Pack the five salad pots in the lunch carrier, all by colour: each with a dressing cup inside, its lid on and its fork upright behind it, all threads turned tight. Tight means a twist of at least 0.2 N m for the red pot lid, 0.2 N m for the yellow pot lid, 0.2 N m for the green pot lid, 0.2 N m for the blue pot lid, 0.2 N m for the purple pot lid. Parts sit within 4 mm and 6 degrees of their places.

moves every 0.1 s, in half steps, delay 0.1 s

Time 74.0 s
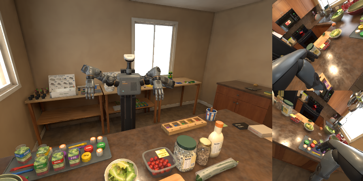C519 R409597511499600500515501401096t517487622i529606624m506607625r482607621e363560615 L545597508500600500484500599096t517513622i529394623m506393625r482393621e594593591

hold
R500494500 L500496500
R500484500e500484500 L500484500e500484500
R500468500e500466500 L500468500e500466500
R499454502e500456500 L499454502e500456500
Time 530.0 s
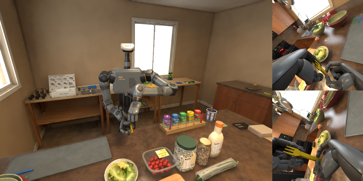C519 R496634440582493444450536422001t518534607i525558609m506545564r487542557e429641563 L496618440500600500521500598005t517470624i525440626m506456575r487460567e576584514

Lt500495500
Lt500495500
Lt500494500
Lt500498500
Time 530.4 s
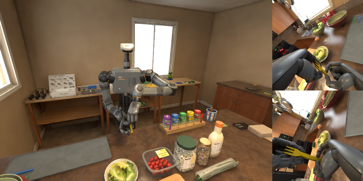C519 R496634440582493444450536422001t518534607i525558609m506545564r487542557e429641563 L496618441500600500521500598000t517464624i525440625m506456575r487460567e576584514

Lt501496498i500505498m500500499r500500499
Lt501498498m500500497r500500497
Lt501496499i500506499
Lm500500497r500500497
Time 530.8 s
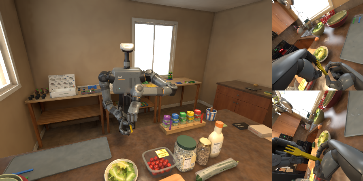C519 R496634440582493444450536422001t518534607i525558609m506545564r487542557e429641563 L496618440500600500521500598000t517461623i524442624m506456574r487460566e576584514

Lt500498500m500500497r500500498
Lr500499498
Lt500497499i500503499m500500498r500499498
Lt500497499m500500498r500499498
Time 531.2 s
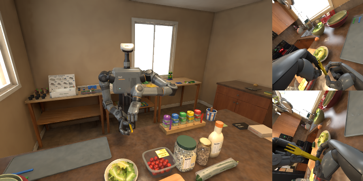C519 R496634440582493444450536422001t518534607i525558609m506545564r487542557e429641563 L496618440500600500521500598000t517459623i524445624m506456570r487459562e576584514

Lt500496499i500504499m500500497r500499497
Li500504499m500500497
Lt500509501i501495501m500500506r500501505
R497500503 Lt500515501i501489501m500501507r500501506
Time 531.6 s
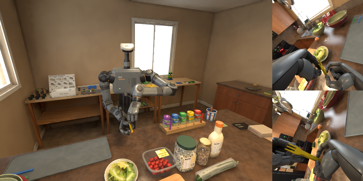C519 R496634440582493444450536422001t518534607i525558609m506545564r487542557e429641563 L496618440500600500521500598000t517458623i524446624m506456567r487458559e576584514

R492500503t500504498m500500499r500501499 Lt500519501i502484501m500500507
R491500505 Lt500515500i501486500r500501503
R491500505
R493500506
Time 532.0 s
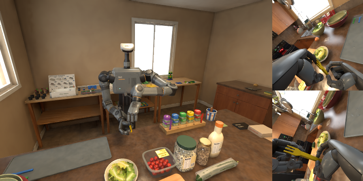C519 R494634441583493444450536422000t518534607i525558609m506545563r486543556e428641564 L496618440500600500521500598014t517475624i525432625m506457574r487459565e576584514

R493500506 Lt500502500
hold
hold
hold
